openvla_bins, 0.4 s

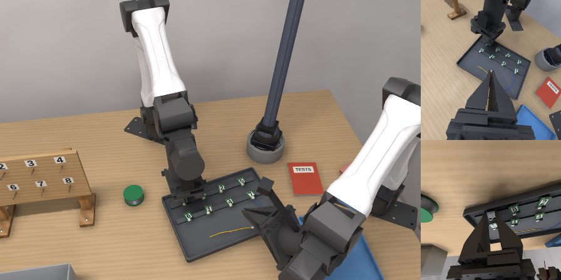R -65 134 953, 8 85 52, 96 -22 20, 17. L 74 145 784, -58 2 82, 70 -50 51, 4. Camera 795, 0 -70 -71

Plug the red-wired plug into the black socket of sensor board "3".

135 118 105 114 124 116 41 128 128 128 128 128 128 0
